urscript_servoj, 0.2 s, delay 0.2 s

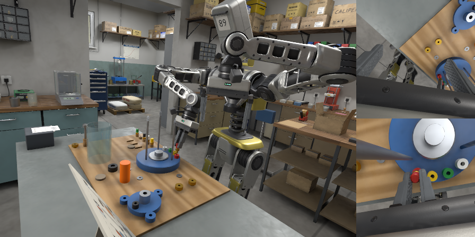R joints 91 5 -108 108 -115 75 -81, 373 56 952, 34 7 -94, 18 -98 0, 14. L joints 139 66 -127 104 -70 95 -103, 400 350 1152, 0 0 -100, 71 -71 0, 110. Torso joints 481. Base. Camera 793 789 1301, -47 -84 -26, -88 46 9
servoj([1.5955, 0.0858, -1.8861, 1.8875, -2.0118, 1.3013, -1.4088]) # right
rq_move(222) # right
servoj([2.4291, 1.1513, -2.2159, 1.8071, -1.2228, 1.6527, -1.7964]) # left
rq_move(0) # left
set_torso([0.481])
set_base([0.000, 0.000, 0.0000])

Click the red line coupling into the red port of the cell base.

servoj([1.5853, 0.0838, -1.8965, 1.8830, -2.0255, 1.2926, -1.4059]) # right
rq_move(254) # right
set_base([0.000, 0.000, -0.0002])
